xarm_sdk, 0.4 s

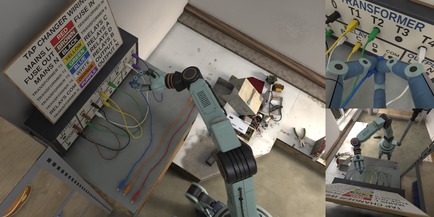R 634 -211 159, 81 32 -49, 17 -93 -34, 3, tips 0 -13 145, 3 2 141, -11 6 145. Base. Camera 298 244 1246, 16 -36 -92, -84 -54 7
arm.set_servo_cartesian([634.2, -211.2, 159.4, -145.2, -53.3, -19.0])
arm.set_gripper_position(18)
arm.move_thumb(0.0, -13.1, 144.9)
arm.move_index(2.8, 1.5, 141.2)
arm.move_middle(-10.6, 6.1, 145.4)
base.move(0.0, 0.0, 0.0)

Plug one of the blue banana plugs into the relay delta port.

arm.set_servo_cartesian([668.9, -199.0, 100.5, -137.1, -55.9, -18.4])
arm.set_gripper_position(0)
arm.move_thumb(-1.0, 2.4, 136.4)
arm.move_index(0.7, 0.5, 140.3)
arm.move_middle(5.4, -12.9, 130.4)
base.move(0.3, 0.0, 0.0)
